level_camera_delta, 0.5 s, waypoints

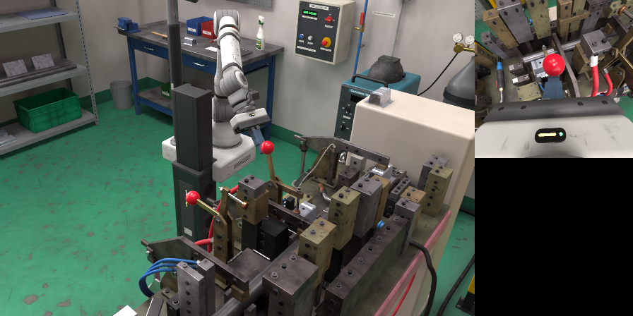R 88 630 1115, 40 69 -60, -83 -1 -56, 0. Base. Camera 1933, 1 51 86, 100 -2 0

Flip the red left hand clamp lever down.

R522496482500500500500 B500500500
